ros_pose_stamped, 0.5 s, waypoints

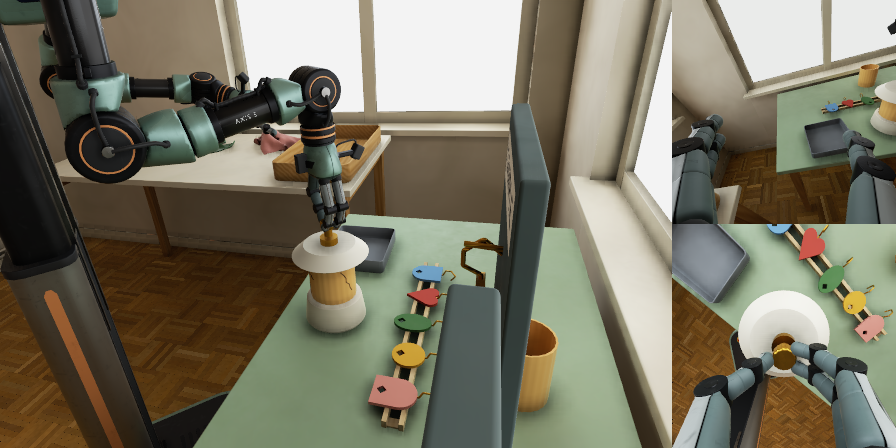R 361 -228 222, 0 0 -100, 1 -100 0, 17, tips 0 -19 144, 12 15 146, -12 15 146. L 461 202 323, 69 -65 -32, -73 -62 -29, 126, tips 0 75 145, 12 -74 147, -12 -74 147. Base. Camera 56 -900 578, 39 81 -45, 88 -47 -8
right_pose: {position: {x: 0.3607, y: -0.2282, z: 0.2220}, orientation: {x: 1.000, y: 0.003, z: 0.000, w: 0.002}}
right_gripper: {position: 0.0168}
right_thumb: {thumb_x: 0.0000, thumb_y: -0.0189, thumb_z: 0.1445}
right_index: {index_x: 0.0115, index_y: 0.0153, index_z: 0.1456}
right_middle: {middle_x: -0.0115, middle_y: 0.0146, middle_z: 0.1457}
left_pose: {position: {x: 0.4610, y: 0.2018, z: 0.3235}, orientation: {x: 0.700, y: -0.415, z: 0.567, w: 0.129}}
left_gripper: {position: 0.1261}
left_thumb: {thumb_x: 0.0000, thumb_y: 0.0752, thumb_z: 0.1454}
left_index: {index_x: 0.0115, index_y: -0.0741, index_z: 0.1465}
left_middle: {middle_x: -0.0115, middle_y: -0.0741, middle_z: 0.1465}
base: {forward: 0.0000, left: 0.0000, turn_left: 0.000}

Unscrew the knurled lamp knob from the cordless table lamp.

right_pose: {position: {x: 0.3583, y: -0.2286, z: 0.2226}, orientation: {x: 0.845, y: 0.535, z: 0.001, w: 0.002}}
right_gripper: {position: 0.0021}
right_thumb: {thumb_x: 0.0000, thumb_y: -0.0040, thumb_z: 0.1396}
right_index: {index_x: 0.0115, index_y: 0.0044, index_z: 0.1418}
right_middle: {middle_x: -0.0115, middle_y: 0.0038, middle_z: 0.1420}
left_pose: {position: {x: 0.4605, y: 0.2019, z: 0.3237}, orientation: {x: 0.700, y: -0.415, z: 0.567, w: 0.129}}
base: {forward: 0.0001, left: -0.0001, turn_left: 0.000}
